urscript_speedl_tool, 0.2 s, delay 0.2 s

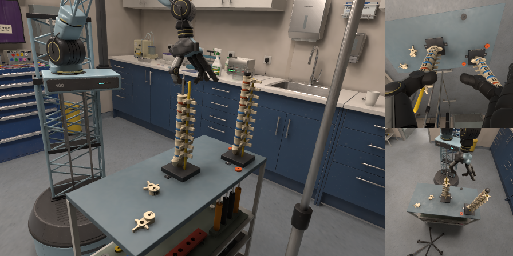R 2 212 1032, 14 98 -16, 77 -1 64, 45, tips 0 -35 158, 30 124 158, 0 33 160, -30 119 162. Camera 557, 2 36 93, 100 -6 0

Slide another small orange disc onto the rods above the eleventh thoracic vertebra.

speedl(in_tool([0.035, 0.199, 0.098, 0.06, -0.38, 0.12]), a=5)
rq_move(180)
set_thumb([0.000, 0.000, 0.000])
set_index([0.000, 0.000, 0.000])
set_middle([0.000, 0.000, 0.000])
set_ring([0.000, 0.005, -0.006])
